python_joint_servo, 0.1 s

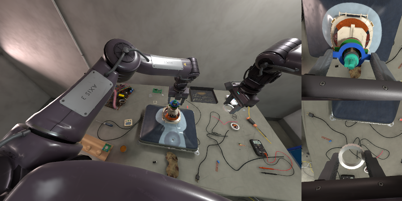R joints 124 43 -129 90 -76 23 -155, 533 -296 491, 0 -1 -100, 96 28 0, 48. L joints 103 -7 -124 58 -65 29 -17, 570 -29 398, 1 0 -100, 10 -100 0, 71. Torso joints 868. Base. Head 15 50. Camera 132 17 914, 62 17 -77, 26 -97 0
right.servo_j([2.161, 0.751, -2.245, 1.569, -1.327, 0.410, -2.700])
right.gripper.move(0.048)
left.servo_j([1.806, -0.127, -2.161, 1.013, -1.142, 0.507, -0.288])
left.gripper.move(0.071)
torso.move(0.868)
base.move(0.000, 0.000, 0.000)
head.move(0.262, 0.873)

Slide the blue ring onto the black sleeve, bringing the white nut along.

right.gripper.move(0.043)
left.servo_j([1.802, -0.123, -2.160, 1.019, -1.140, 0.500, -0.286])
left.gripper.move(0.065)
